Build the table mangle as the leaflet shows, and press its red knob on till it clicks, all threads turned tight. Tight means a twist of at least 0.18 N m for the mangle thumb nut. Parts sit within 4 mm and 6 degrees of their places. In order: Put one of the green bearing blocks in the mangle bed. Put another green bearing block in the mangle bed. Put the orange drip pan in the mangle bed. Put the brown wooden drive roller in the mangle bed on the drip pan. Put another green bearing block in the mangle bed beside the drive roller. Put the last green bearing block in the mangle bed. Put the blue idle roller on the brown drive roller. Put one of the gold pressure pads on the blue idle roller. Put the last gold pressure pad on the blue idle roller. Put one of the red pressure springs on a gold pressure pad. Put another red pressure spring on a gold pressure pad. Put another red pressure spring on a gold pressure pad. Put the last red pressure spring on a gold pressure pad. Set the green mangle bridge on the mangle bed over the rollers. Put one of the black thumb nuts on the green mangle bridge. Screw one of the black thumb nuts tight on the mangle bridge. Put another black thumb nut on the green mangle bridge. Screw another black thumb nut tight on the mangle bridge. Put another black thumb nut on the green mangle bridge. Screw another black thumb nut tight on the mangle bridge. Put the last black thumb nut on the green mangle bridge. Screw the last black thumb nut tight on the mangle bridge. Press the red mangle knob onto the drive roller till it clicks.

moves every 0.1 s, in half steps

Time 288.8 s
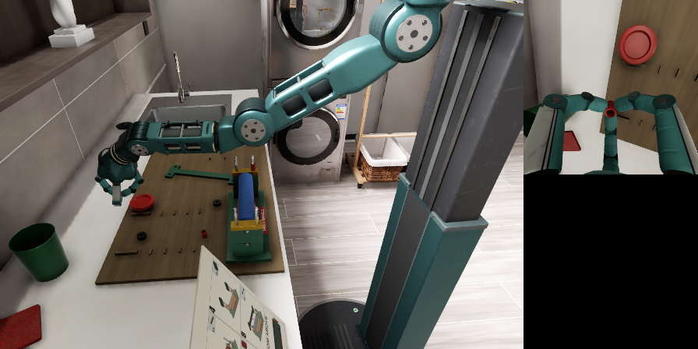C534 R398632427475596509592527472011t500486635i512507636m488507636e495572416

R550462460502504493500
R573460448501504491500
R595460443500502487500
R612464443497502486500
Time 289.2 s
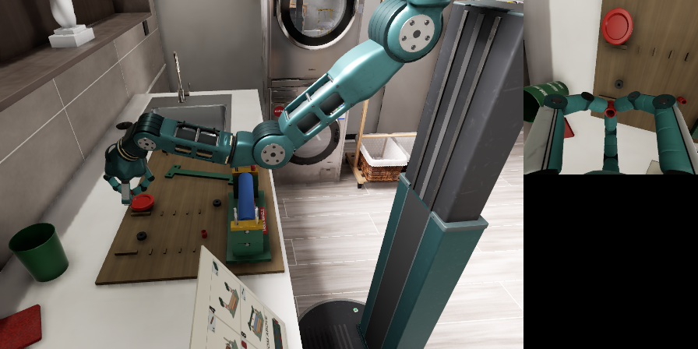C534 R413623418480597510593522470011t500486635i512507636m488507636e505585411

R623468446497502486500
R629474452496502487500
R631478458496500487500
R633480463494500487500t500502500i493495495
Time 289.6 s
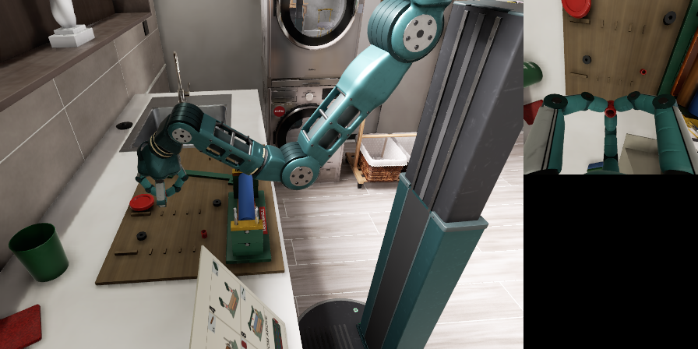C534 R440617407488599508594514469011t500486635i512507636m488507636e519596407

R633480468494498487500
R629482475494498487500
R622484480494498487500
R605486486494498487500
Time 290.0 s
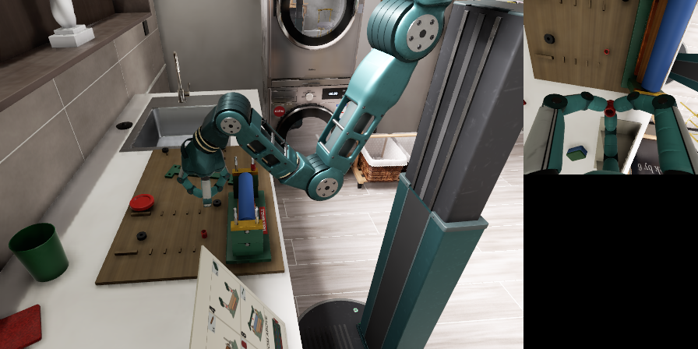C534 R467613401495600503595506470011t500485636i512507636m489507636e533603406

R583490491494498489500
R553498495
R528506497498498494500
R513508500
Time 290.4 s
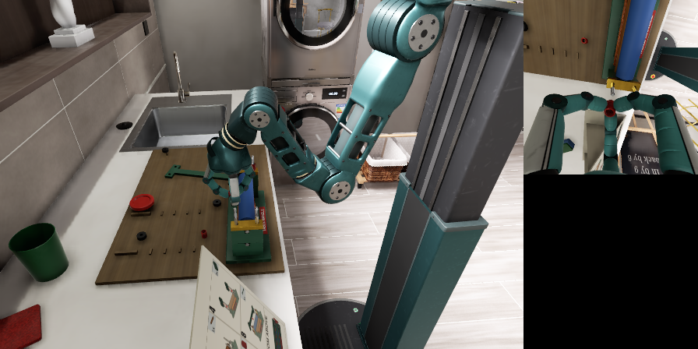C534 R481613400499600500596501471011t500485636i512507636m489507636e538605406

hold
R500500500
hold
R500502500t500504498i494495495
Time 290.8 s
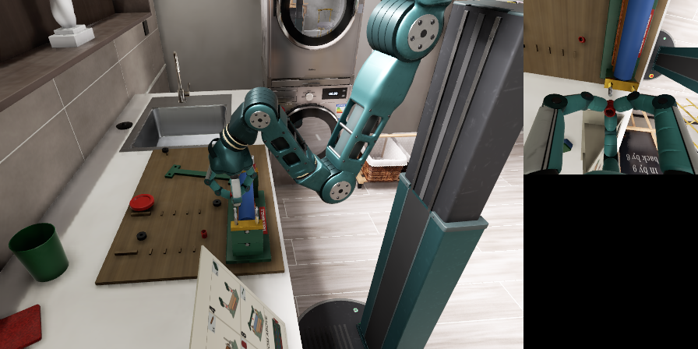C534 R481613400500600500596500471011t500485636i512507636m489507636e539605407

R499514498
R499528498i494495495m506495495
R500530500i494495495m506495495
R500522500i494495495m506495495
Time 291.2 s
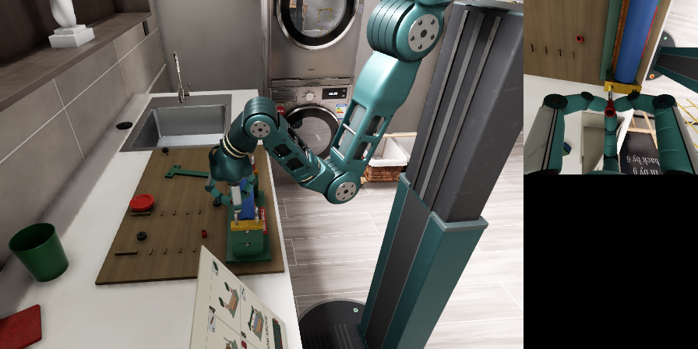C534 R481618400501600500596499471011t500485636i512507636m489507636e542607408

R500514500501500502500i494495495m506495495
R500512500i494495495m506495495
R500516500i494495495m506495495
R500524500i494495495m506495495
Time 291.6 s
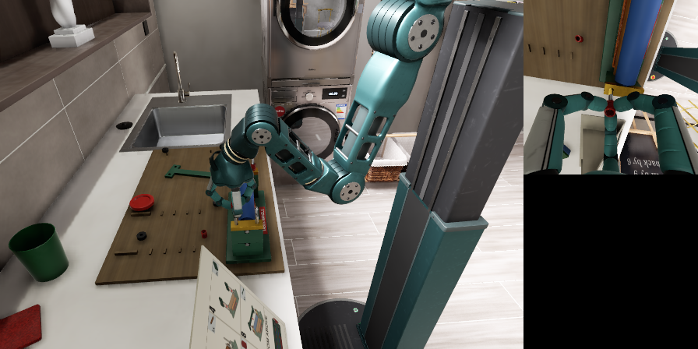C534 R481621399500600500596500471011t500485636i512507636m489507636e545607408

R500536500i494495495m506495495
R500544500i494495495m506495495
R500544500i494495495m506495495
R500536500i495495495m506495495
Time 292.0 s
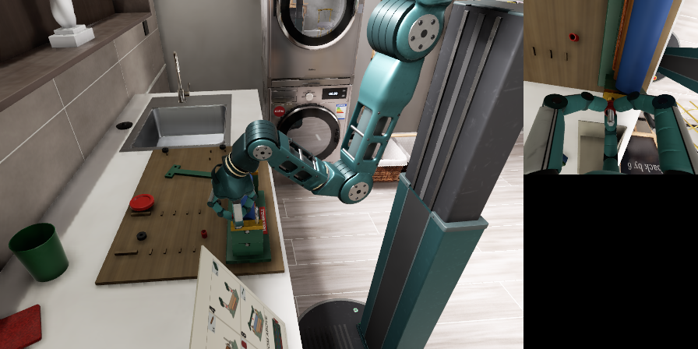C534 R481630399500600500596500471011t500485636i512507636m489507636e550609410

R500522500i495495495m506495495
R500508500i495495495m506495495
Ri495495495m506495495
Ri495495495m506495495
Rt500503498i496496496m504496496
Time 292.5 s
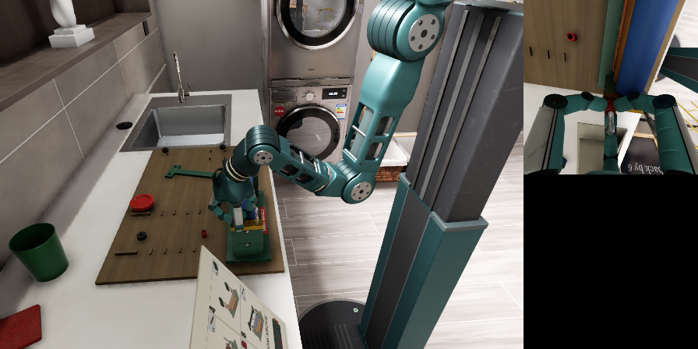C534 R481632399500600500596500471011t500486636i512507635m489507636e552609410

Rt500501500i498498499m502498499
Rt500499500i501500500m499500500
Rt500499500
Rt500498500i502501500m498501500
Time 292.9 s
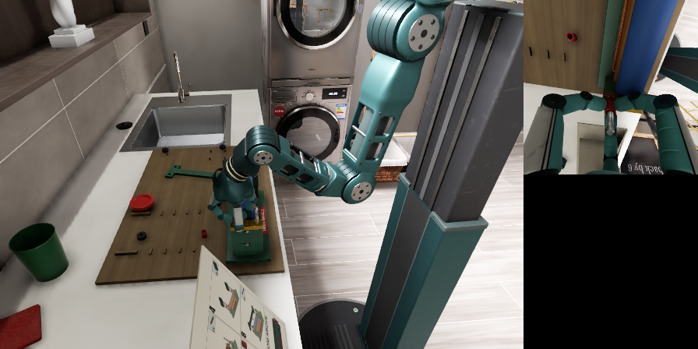C534 R481632399500600500596500471013t500484636i513507636m488507636e552609410

Rt500498500i502501500m498501500
Rt500495500i505503500m495503500
Rt500495500m494503500
Ri504502501
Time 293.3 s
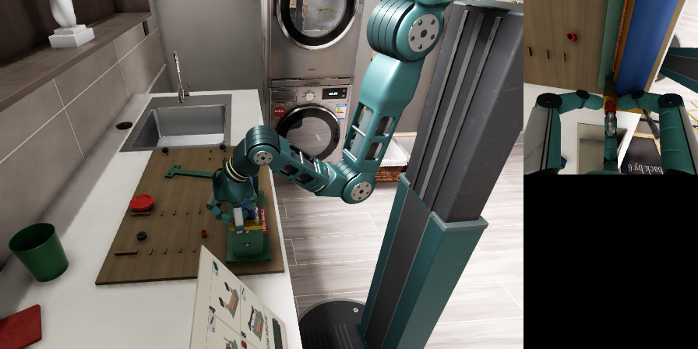C534 R481632399500600500596500471024t500479636i517510636m483510636e552609410

hold
R500498500m499501501
R500482500
R500460500
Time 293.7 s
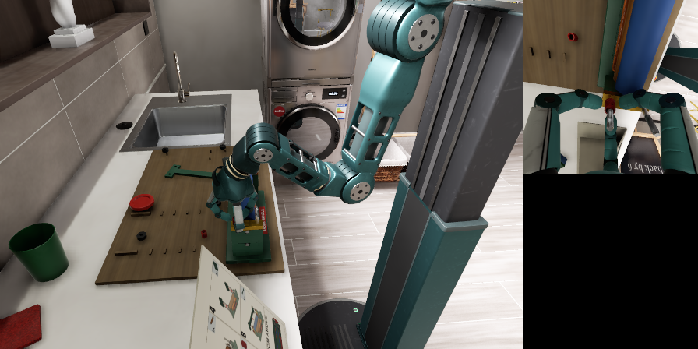C534 R481630400500600500596500471027t500478636i519511636m481511637e551609410

R498438501
R492424501498504501500
R467432503494524502500
R441452505491546499500
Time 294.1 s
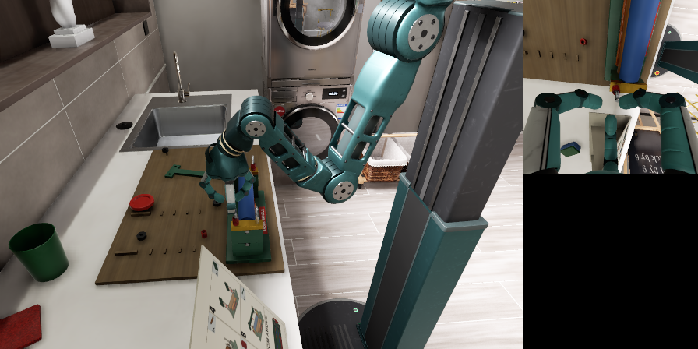C534 R477616400498600497592501460027t500478636i519511636m481511637e540606407

R429486509488562496500
R430518513489572491500
R439542521490576491500
R444552529496578493500
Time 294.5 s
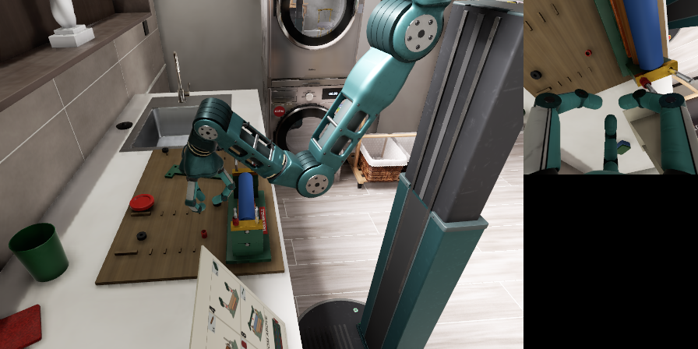C534 R463620403501599490559491420027t500478636i519511636m481511637e526600406

R452564539501576496500
R457574546506576498500
R468584549510570499500
R479586549513560500500
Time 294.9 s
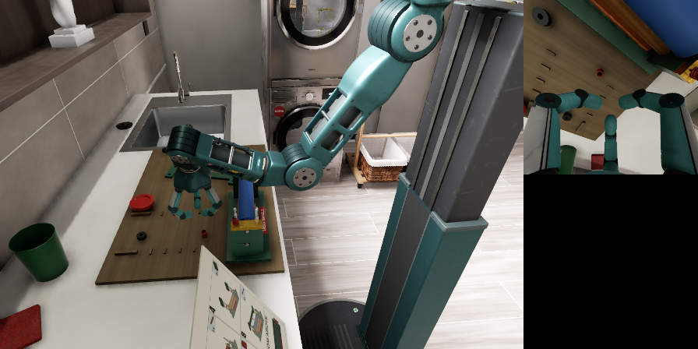C534 R454637413499600494509494401027t500478636i519511636m481511637e520596408

R493578541513546500500
R501566527508532499500
R505550515504518499500
R506534506502508499500
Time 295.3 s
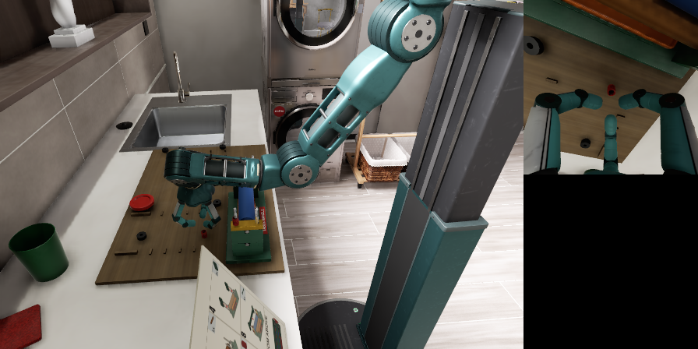C534 R454650419500600499489499401027t500478636i519511636m481511637e518595409

R504516501
R502506499
hold
hold
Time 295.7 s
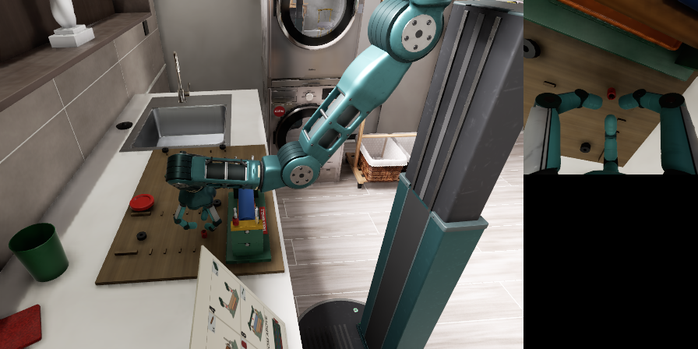C534 R455651419500600500488500401027t500478636i519511636m481511637e518596409

R504522499
R506544498499498498500
R504550499
R499538498
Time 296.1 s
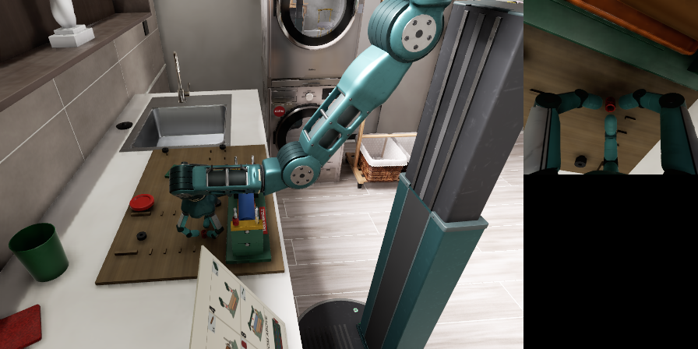C534 R456659419501600500489500401027t500478636i519511636m481511637e519596409

R499522498
hold
hold
hold
Rt500505501i496498500m505497500
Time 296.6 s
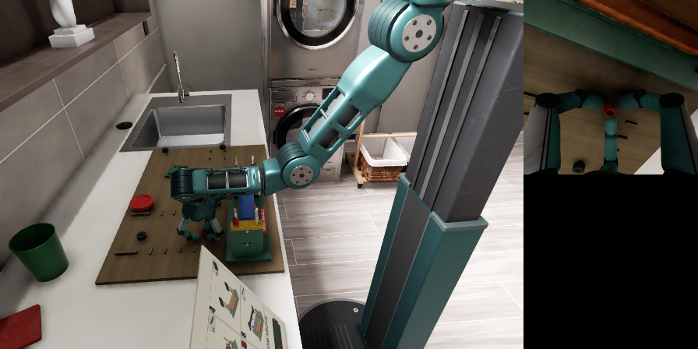C534 R455661418500600500489500401027t500478636i519511636m481511637e518596409

hold
Rt500505500i496497500m505497500
Rt500504500i496497500m505497500
Rt500504500i496498500m505497500
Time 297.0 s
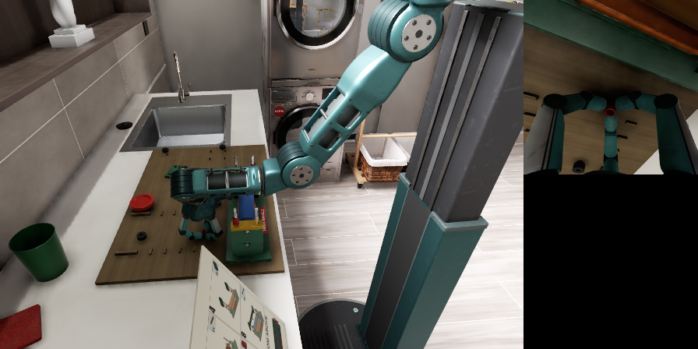C534 R455661418500600500489500401014t500484637i513508637m487507637e518596409

Rt500504500i496497500m505497500
Rt500500499i499500500m501499499
Rt500502498i497498497m504498496
Rt500504496i494496495m507496494
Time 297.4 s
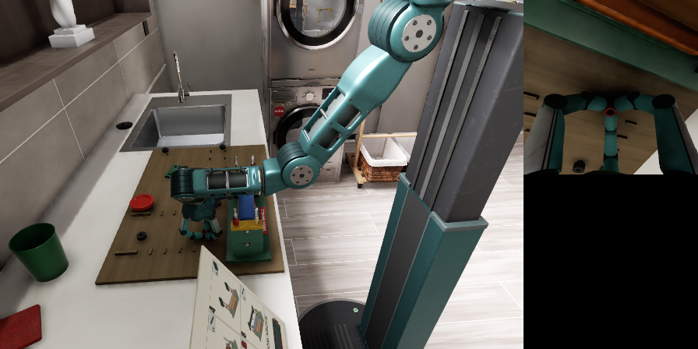C534 R455661418500600500489500401011t500485637i512507636m488507637e518596409

Rt500506496i492496494m508495494
hold
hold
R500480500t500503498i496498497m505497496
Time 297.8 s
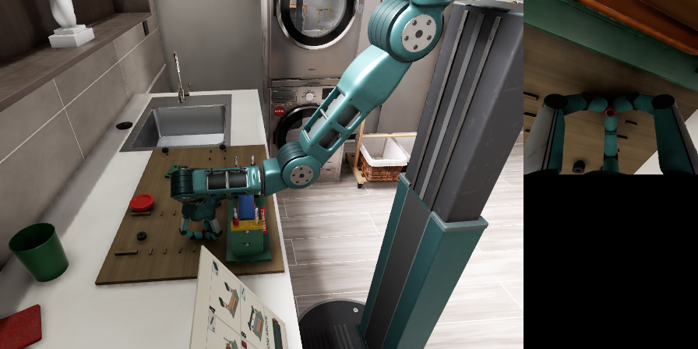C534 R455661418501600500489500401010t500486636i511507636m489507636e518596409

R499460503501502502500
R496446508498510513500
R490444514496522527500
R480446522492538539500
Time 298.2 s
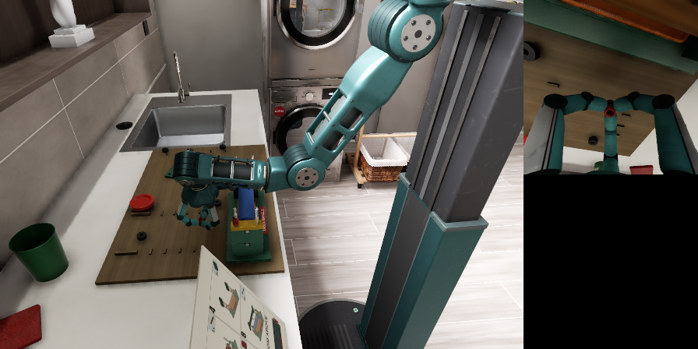C534 R453649420487599499478496402011t500485636i512507636m488507636e522598410

R467450526486550547500
R462450532484558552500
R462450538483562550500
R466448543483562548500m506496496
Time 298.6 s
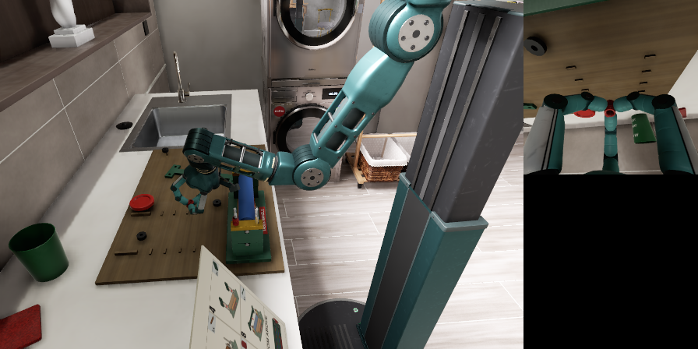C534 R444638428451587501446470421011t500485636i512507636m489507636e526601414

R472448548480564547500m505496497
R480448553480566547500
R486448558479566545500
R495448559479566543500
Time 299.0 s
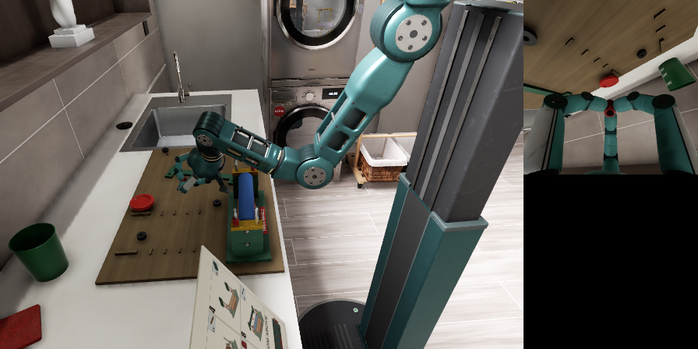C534 R440626440429568519431440459011t500485636i512507636m489507636e529602417

R502450563476566542500
R509454564476568540500
R515458564475568538500
R526462563472568537500
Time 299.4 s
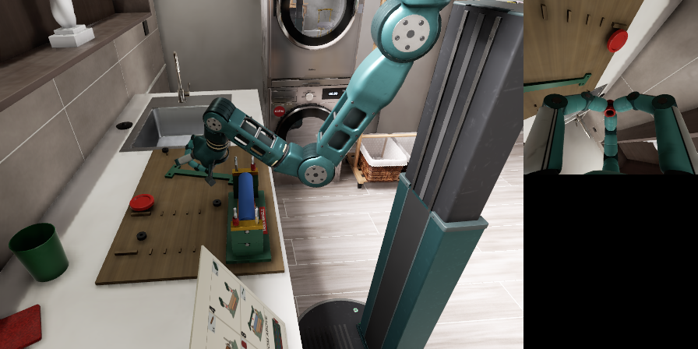C534 R442616454427552545444418505011t500485636i512507636m489507636e531603420

R533466561472568535500
R538472557469568534500
R543478553469568532500i496497498m505496496
R548484547468570530500i496497498m505496496
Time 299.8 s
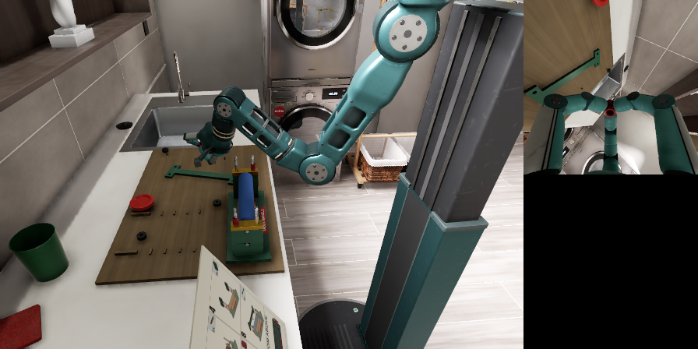C534 R451611466444549566477414545011t500485636i512507636m489507636e533603422

R552488542465570529500m505496496
R554494535463568529500i496497497m505496496
R556498528463568527500
R554502517462568525500
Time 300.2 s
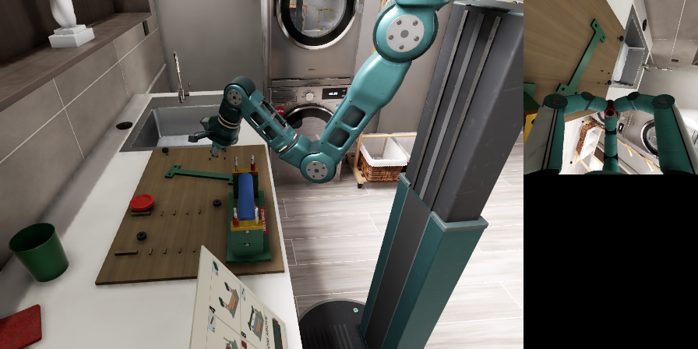C534 R464610473469560574524429567011t500485636i512507636m489507636e535604425

R554504509460568524500t500504498i495496497m506495496
R551508500457566523500i495496497m506495496
R546508493455566522500i496496497m506495496
R542510486454566520500i496496497m506495496
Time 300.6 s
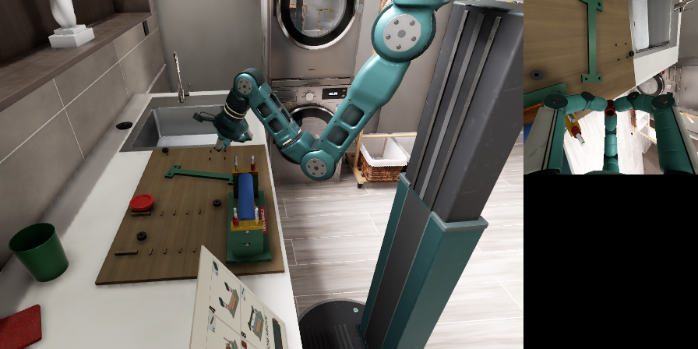C534 R474612473491578561566459563010t500485636i511507636m489507637e536604428

R535508480453564518500i496496497m506495496
R529506473451564517500i496496497m505495496
R523500467448562515500i496496497m505495496
R512496466450558515500i496496497m505495496
